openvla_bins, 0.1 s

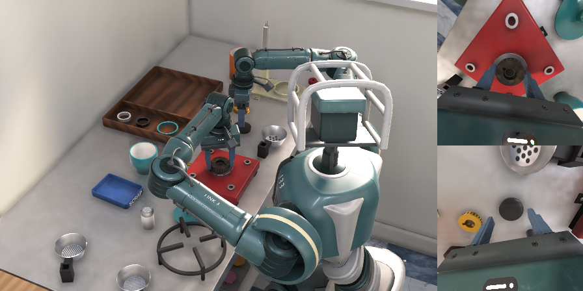R 77 -96 1961, 0 79 61, -11 61 -79, 71. L 4 52 1746, 1 78 62, -99 11 -12, 56. Base. Camera 1202, 0 -78 -62

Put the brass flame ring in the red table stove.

128 112 131 128 125 126 166 128 128 128 128 128 128 114 128 128 128
